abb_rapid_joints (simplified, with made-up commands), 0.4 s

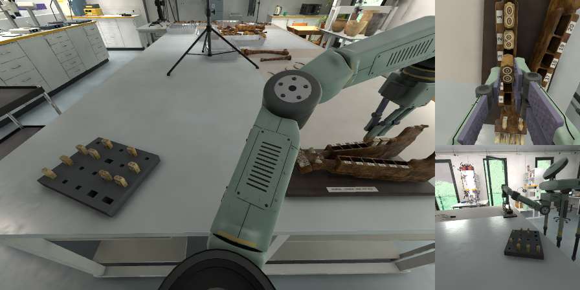R joints 19 117 87 57 69 106 3, 614 -468 164, 1 0 -100, -99 -13 -1, 15. Torso joints 617. Base. Head -1 43. Camera 239 -1 451, 73 -1 -68, -1 -100 0
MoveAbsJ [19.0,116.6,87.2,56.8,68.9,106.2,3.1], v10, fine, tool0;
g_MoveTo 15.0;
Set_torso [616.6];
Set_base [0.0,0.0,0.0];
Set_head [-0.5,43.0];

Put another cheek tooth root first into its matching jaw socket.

MoveAbsJ [17.7,115.1,87.5,60.3,69.3,104.1,2.0], v60, fine, tool0;
g_MoveTo 9.5;
